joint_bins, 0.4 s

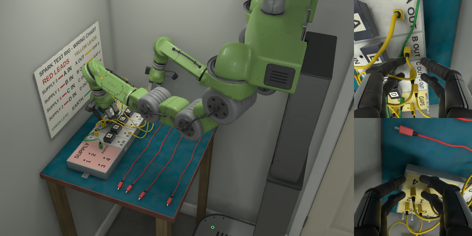R joints 10 -21 73 57 48 -122 -73, 521 -251 67, 19 6 -98, -28 96 1, 25, tips 18 -21 146, 18 20 146, -18 24 147, -18 -24 147. L joints -19 38 30 28 46 -114 -134, 635 -29 67, 1 -16 -99, 98 -18 4, 26, tips 18 21 147, 18 -21 147, -18 -25 147, -18 24 147. Torso joints 745. Base. Camera -68 1014 1092, 27 -72 -64, -93 -36 2

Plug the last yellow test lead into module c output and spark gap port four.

121 149 135 98 133 101 149 50 128 128 128 128 128 128 128 127 128 128 129 128 122 146 120 114 121 120 138 53 128 128 128 128 128 128 128 129 128 128 127 128 128 128 128 128
